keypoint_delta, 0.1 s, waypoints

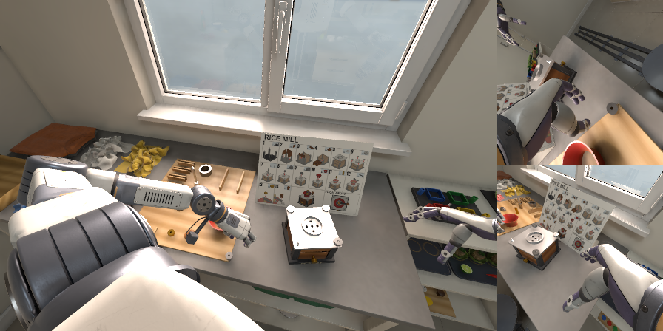R 469 530 278, -43 90 -8, -17 0 99, 96, tips 15 -12 123, 21 106 124, 4 106 125, -13 107 122, -28 104 102. L -33 689 354, 6 98 16, -93 0 36, 40, tips 14 -19 124, 24 -74 125, 7 -75 125, -10 -40 66, -21 -39 59. Base. Camera 753, 0 69 72, 100 0 0

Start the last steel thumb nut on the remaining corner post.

R500499499500501501502501501t500500500i500500500r500500500l500500500 L481504486498500495497500493t500501500i500500500m500500500r500500500l500500500 B500500500
